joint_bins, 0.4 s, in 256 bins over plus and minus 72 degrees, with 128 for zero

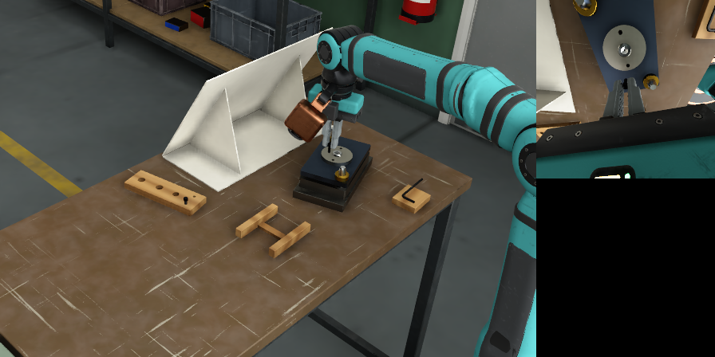R joints 24 -2 103 0 79 -124, 586 -233 949, 0 1 -100, -99 -17 0, 8. Camera -39 1036 1831, 43 -70 -58, -83 -56 6

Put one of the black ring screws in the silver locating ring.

129 128 130 128 126 124 0
